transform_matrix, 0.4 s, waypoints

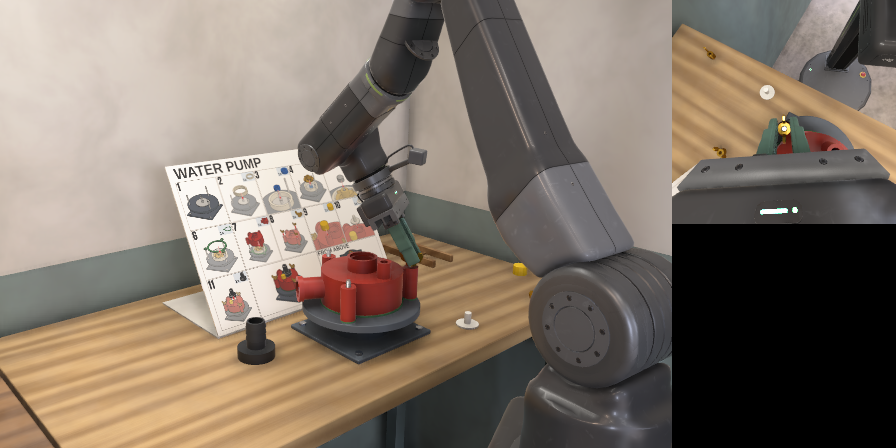R 385 -319 134, -49 -10 -87, -20 98 0, 17. Base. Camera 37 652 484, 43 -86 -28, -89 -46 1
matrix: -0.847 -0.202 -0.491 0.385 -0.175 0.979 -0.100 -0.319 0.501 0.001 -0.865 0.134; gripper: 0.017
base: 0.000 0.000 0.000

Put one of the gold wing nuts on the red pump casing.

matrix: -0.857 0.151 -0.493 0.385 0.134 0.988 0.070 -0.319 0.498 -0.007 -0.867 0.133; gripper: 0.000
